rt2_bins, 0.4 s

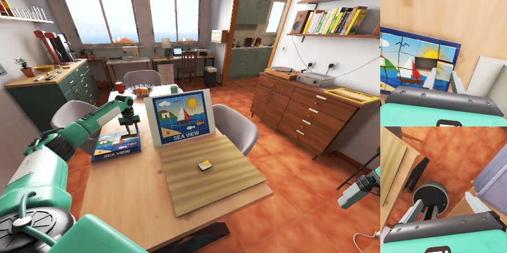R 425 -285 253, 0 0 -100, 0 -100 0, 110. L 606 646 56, 0 0 -100, 71 -70 0, 37. Base. Camera 134 37 580, 74 34 -58, 41 -91 0

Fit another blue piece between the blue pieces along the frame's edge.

0 128 128 128 128 128 128 0 126 126 123 127 130 128 199 128 128 128
